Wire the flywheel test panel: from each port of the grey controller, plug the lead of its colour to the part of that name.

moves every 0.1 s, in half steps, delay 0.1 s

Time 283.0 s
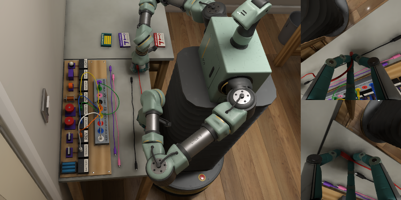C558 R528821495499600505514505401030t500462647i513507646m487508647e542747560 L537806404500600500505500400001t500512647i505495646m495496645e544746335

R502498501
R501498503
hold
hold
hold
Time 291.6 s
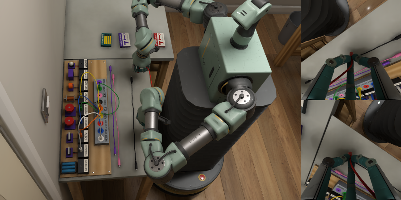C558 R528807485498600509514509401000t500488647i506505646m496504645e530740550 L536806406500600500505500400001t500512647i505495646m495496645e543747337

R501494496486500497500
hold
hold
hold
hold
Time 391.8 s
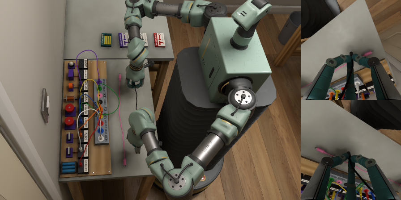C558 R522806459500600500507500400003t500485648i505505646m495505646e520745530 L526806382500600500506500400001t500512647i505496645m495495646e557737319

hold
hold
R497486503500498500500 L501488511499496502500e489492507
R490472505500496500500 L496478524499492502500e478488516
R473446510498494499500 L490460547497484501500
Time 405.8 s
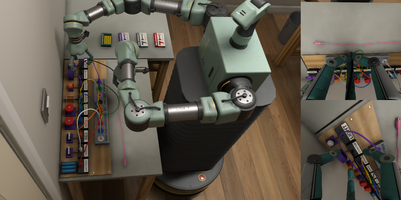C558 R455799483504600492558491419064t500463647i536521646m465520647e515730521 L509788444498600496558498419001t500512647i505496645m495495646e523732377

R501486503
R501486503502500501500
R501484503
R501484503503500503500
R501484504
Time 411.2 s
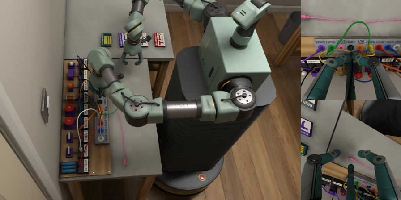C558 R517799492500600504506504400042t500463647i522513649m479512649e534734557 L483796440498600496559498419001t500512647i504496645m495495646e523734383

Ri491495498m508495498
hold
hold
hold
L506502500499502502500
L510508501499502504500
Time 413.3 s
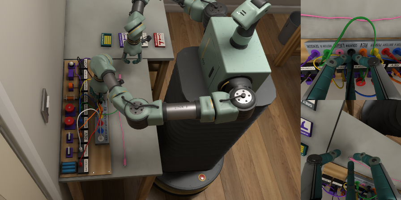C558 R518799492500600504506504400029t500463647i513508647m487508647e534734557 L483807441495600495558499419001t500512647i504496645m495495646e524741384

L503528497500500500500t500486493i487509491m515511490
L503518497
L503514497
L503508497
L503504497
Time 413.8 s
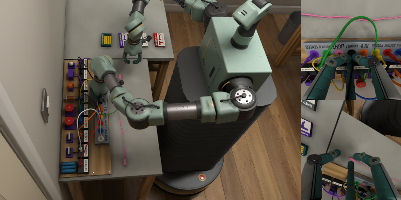C558 R518799492500600504506504400029t500463647i513508647m487508647e534734557 L482808441495600495558499419000t500512647i504497645m495495646e524742385

L505502498
hold
hold
Lt500502499i503498500m497498500
Lt500504499
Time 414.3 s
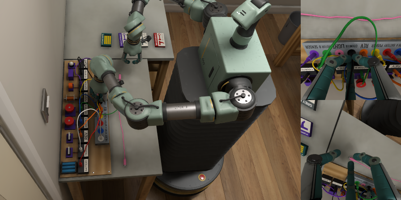C558 R517799492500600504506504400029t500463647i513508647m487508647e534734557 L482808441495600495558499419001t500512647i505496645m495495646e524742384

Lt500505499i504498500m496498500
Lt500505499i504499500m496499500
Lt500505500i505498501m496499500
Lt500506500i505497502m496499500
Lt500507500m495499500
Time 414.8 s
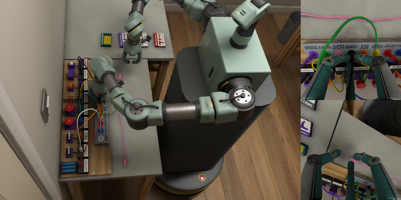C558 R517799492500600504506504400029t500463647i513508647m487508647e534734557 L483809441495600495558499419015t500520646i511493646m489492646e524742384

Lt500508501m497499501
Lt500509501i501500500m499500501
Lt500509501
Lt500509500
hold
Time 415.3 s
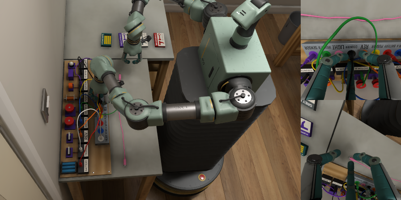C558 R517799492500600504506504400029t500463647i513508647m487508647e534734557 L483809440495600495558499419027t500534647i513492646m487492647e524742384

Lt500504500
hold
L503494497
L504490495
L504486493
L507484492
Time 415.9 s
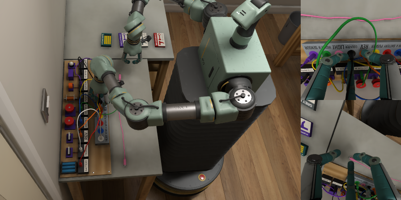C558 R517799492500600504506504400029t500463647i513508647m487508647e534734557 L483808440495600495558499419029t500538647i513492646m487492647e524741384

L507484492
L506484494
L506486494503500499500
L506486494
L504486493
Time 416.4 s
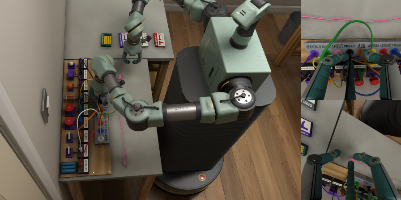C558 R517799492500600504506504400029t500463647i513508647m487508647e534734557 L484805439496600496558499419029t500538647i513492646m487492647e524740381

L504484493
L504484493
L506484494
L506486494
L506486494
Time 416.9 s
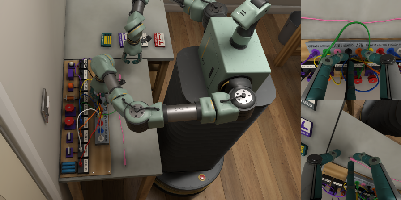C558 R517799492500600504506504400029t500463647i513508647m487508647e534734557 L484802438496600496558500419029t500538647i513492646m487492647e524738380

L506486494501500498500
L506484494
L506484494
L506484494
L506486494
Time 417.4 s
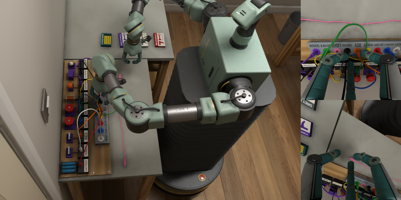C558 R517799492500600504506504400029t500463647i513508647m487508647e534734557 L485800437497600497558499419029t500538647i513492646m487492647e524737378

L506486494
L506486494
L507486492502500501500
L505486491
L504486493
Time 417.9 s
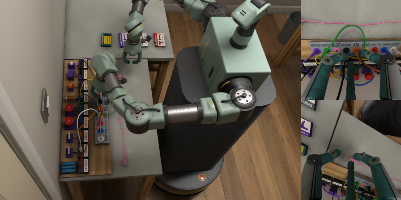C558 R517799492500600504506504400029t500463647i513508647m487508647e534734557 L486797436496600497559500419029t500538647i513492646m487492647e524735376

L506486494501500498500
L506486494
L506484494
L506484494
hold
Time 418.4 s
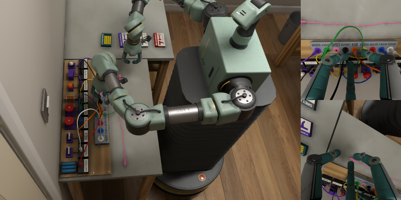C558 R517799492500600504506504400029t500463647i513508647m487508647e534734557 L487794435497600497558499419029t500538647i513492646m487492647e524733375

hold
hold
L515496499
L529494502
L558490505
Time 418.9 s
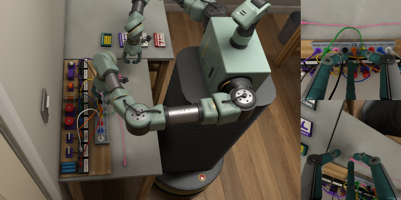C558 R517799492500600504506504400029t500463647i513508647m487508647e534734557 L489794435497600497559499419029t500538647i513492646m487492647e524733374

L580486506
L602484505500502500500
L609484497
R502498494 L603490478501508498500
R504502489 L586500453501514498500
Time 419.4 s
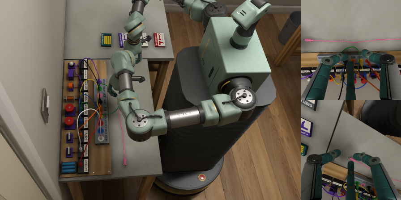C558 R518799492500600504506504400029t500463647i513508647m487508647e534734557 L509791435497600497557500418029t500538647i513492646m487492647e526734367

R505514472 L565512423499520497500
R507528456 L549522400499524496500
R505542442 L537526386498528495500
R501552441 L534528381498530495500
R488552454499502502500 L533528380499532497500
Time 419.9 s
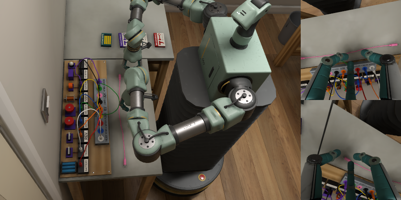C558 R518806483500600505506505400029t500463647i513508647m487508647e529740549 L520796414499600497541498409029t500538647i513492646m487492647e534736346

R472546469 L533530380499532497500
R455534484 L533530378499530497500
R446524492 L533528380497530497500
R449516495 L531530386497528497500
R461510495 L527534395499528497500
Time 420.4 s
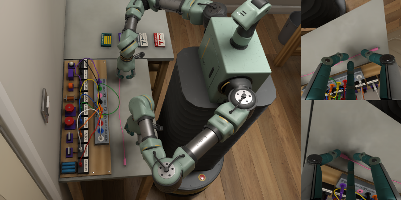C558 R508814478500600504505504400029t500463647i513508647m487508647e527745543 L527804384500600496516496401029t500538647i513492646m487492647e551735324

R478504497 L517538415499522497500
R490500499 L501540437499516497500
L477536462
L460532480
L448524493e477504518
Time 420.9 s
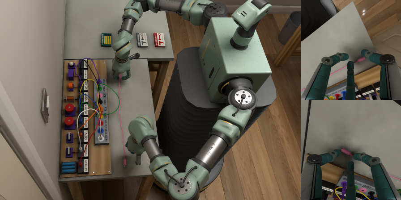C558 R505815478500600504505504400029t500463647i513508647m487508647e526745542 L524812373501600496506496400029t500538647i513492646m487492647e560737317

L444518496
L454510497
L469506498
L484502499
hold
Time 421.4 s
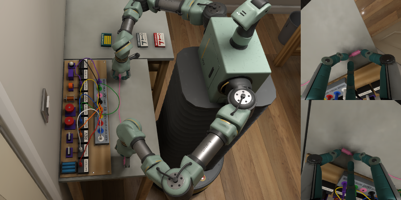C558 R505815478500600504505504400029t500463647i513508647m487508647e526745542 L516815372501600496507496400029t500538647i513492646m487492647e556738320

hold
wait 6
R503498503 L501496503
hold
hold
R502498501
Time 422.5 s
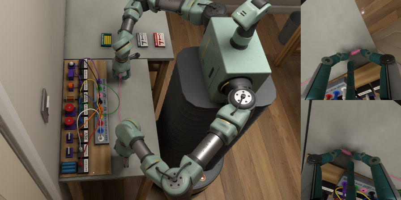C558 R505815478500600504505504400029t500463647i513508647m487508647e526745542 L515815372501600496507496400029t500538647i513492646m487492647e556738320

L502498501
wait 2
R502504501
R502512501
R502520501
R500522500
R499518502
R501514503
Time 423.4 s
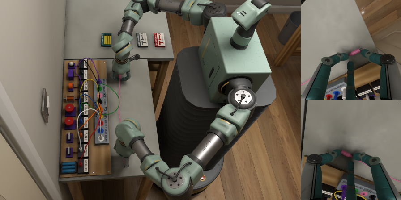C558 R505819478500600504505504400029t500463647i513508647m487508647e527748541 L515815372501600496507496400029t500538647i513492646m487492647e556738320

R501510503
R502508501
hold
hold
R502500501
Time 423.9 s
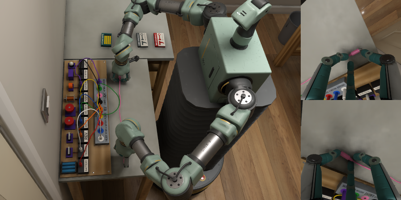C558 R505821478500600505505505400030t500462647i513508647m487508647e527749541 L515815372501600496507496400029t500538647i513492646m487492647e556738320

hold
hold
R503500503500500500500
R502500505
hold
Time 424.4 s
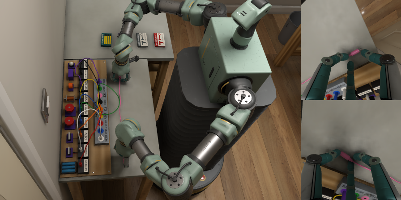C558 R505821479500600505505505400030t500462647i513508647m487508647e527749541 L515815372501600496507496400029t500538647i513492646m487492647e556738320

hold
hold
hold
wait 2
Ri496498500m504498500
hold
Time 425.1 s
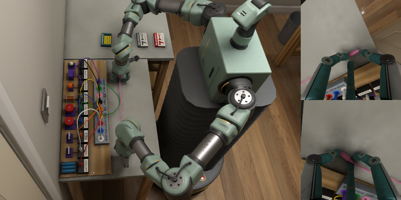C558 R505821479500600505505505400029t500462647i513508647m487507647e527749542 L515815372501600496507496400029t500538647i513492646m487492647e556738320

Ri496498500m504498500
hold
Ri499499500
Ri499499500
hold
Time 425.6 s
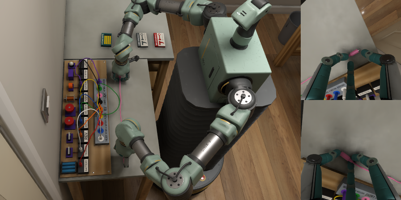C558 R505821479500600505505505400023t500462647i509505647m491505647e527749542 L515815372501600496507496400029t500538647i513492646m487492647e556738320

hold
hold
R502496501508500501500
R503492499516500501500
R501488496529500502500
R502486494537500502500
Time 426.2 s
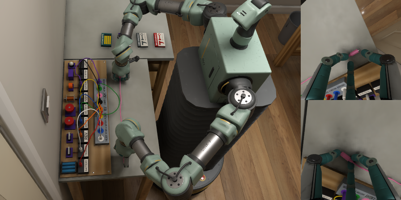C558 R505820479499599516505516401023t500462647i509505647m491505647e524747537 L515815372501600496507496400029t500538647i513492646m487492647e556738320

R501486492544500502500
R503490492546500503500
R502492494547500504500
R502494494548500502500
R502494494548500502500
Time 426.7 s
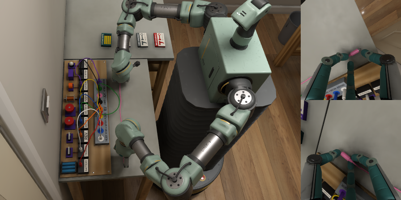C558 R505818478498588547504547412022t500462647i509505647m491505647e515741516 L515815372501600496507496400029t500538647i513492646m487492647e556738320

R502496494546500503500
R502496494546500503500
R502498494544500502500
R503498497537500502500
R503498499529500502500
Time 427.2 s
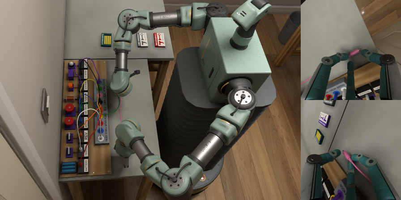C558 R505818478497567574504574433022t500463647i509505647m491505647e513739493 L515815372501600496507496400029t500538647i513492646m487492647e556738320

R502498501516500501500
hold
hold
hold
hold
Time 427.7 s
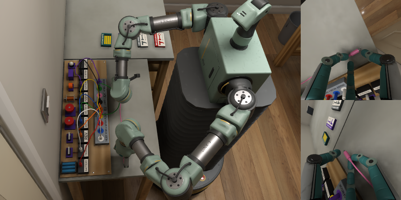C558 R505817478497562579503579438022t500463647i509505647m491505647e513739488 L515815372501600496507496400029t500538647i513492646m487492647e556738320

Rt500507500i497498499m503498499
Rt500504502
Rt500504502m503498499
Rt500504502i498499499
Rt500504502
